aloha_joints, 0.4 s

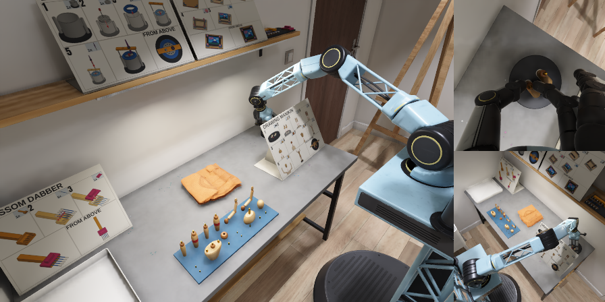R joints 18 70 31 64 116 -61 1, 932 -151 52, 7 -41 -91, -87 -47 14, 9, tips 0 -17 175, 30 95 177, 0 15 177, -30 102 174. Torso joints 520. Base. Camera -63 919 880, 66 -49 -57, -63 -78 -6
[0.318, 1.214, 0.548, 1.124, 2.021, -1.069, 0.020, 0.06, 0.000, -0.017, 0.175, 0.030, 0.095, 0.177, 0.000, 0.015, 0.177, -0.030, 0.102, 0.174, 0.520, 0.000, 0.000, 0.000]

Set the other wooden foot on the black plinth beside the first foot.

[0.318, 1.215, 0.548, 1.124, 2.021, -1.069, 0.020, 0.08, 0.000, -0.019, 0.175, 0.030, 0.094, 0.177, 0.000, 0.017, 0.177, -0.030, 0.102, 0.174, 0.519, 0.000, 0.000, 0.000]
